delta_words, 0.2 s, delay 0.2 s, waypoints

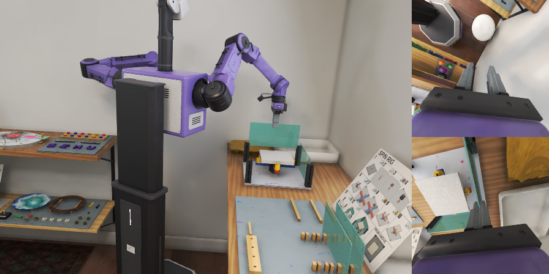R 376 446 1747, 0 100 0, 7 0 100, 2. L -280 373 1975, 0 100 0, -23 0 97, 33. Base. Camera 666, 1 29 96, 100 -5 0

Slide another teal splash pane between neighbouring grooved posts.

R down 19 tipaway 0 close 2 L right 0 cw 1 B500500500
